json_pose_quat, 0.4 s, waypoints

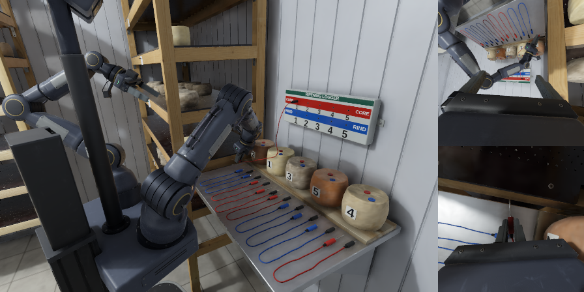R 589 -32 931, 8 44 -89, 99 -9 5, 12. L 231 104 1292, 52 -63 -58, 77 64 0, 110. Base. Camera -213 -681 1404, 67 65 -36, 68 -73 -5
{"right": {"position": [0.589, -0.032, 0.931], "rotation": [0.137, -0.716, -0.659, -0.186], "gripper": 0.012}, "left": {"position": [0.231, 0.104, 1.292], "rotation": [0.416, 0.375, 0.804, -0.197], "gripper": 0.110}, "base": [0.000, 0.000, 0.000]}

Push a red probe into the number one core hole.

{"right": {"position": [0.582, -0.060, 1.020], "rotation": [-0.058, -0.612, -0.771, -0.166], "gripper": 0.000}, "left": {"position": [0.230, 0.104, 1.292]}}
